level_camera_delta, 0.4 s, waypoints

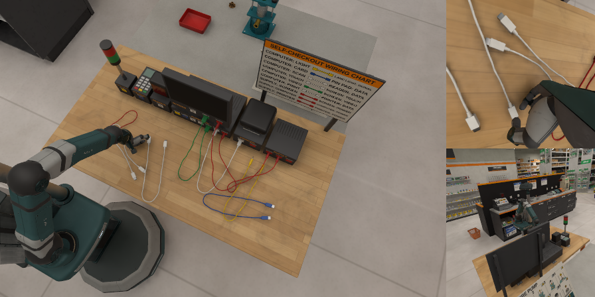R -364 1214 498, 66 60 46, -63 77 -9, 12, tips 18 27 109, 18 63 108, 6 44 63. Base. Camera 2088, 0 94 35, 100 0 0

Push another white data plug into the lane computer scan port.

R500500500500500500505t499498498i499507500m500500509 B500500500
